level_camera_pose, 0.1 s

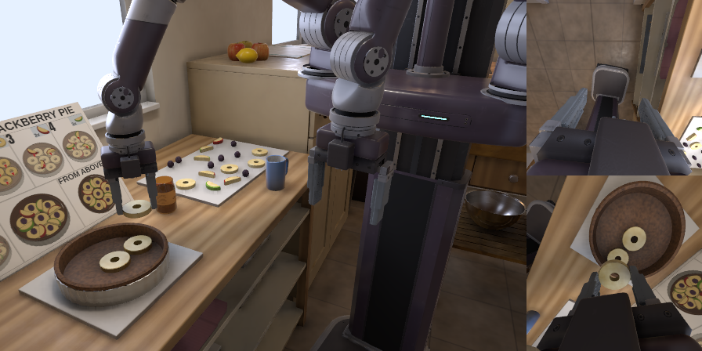R -255 369 663, 0 100 1, -93 0 -37, 55. L 131 289 521, 0 100 0, -81 0 59, 94. Base. Camera 502, 0 42 91, 100 0 0
R436592416500600501407500463055 L533572380500600500419500559094 B500500500

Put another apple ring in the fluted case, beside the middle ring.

R436596403500600500410500456050
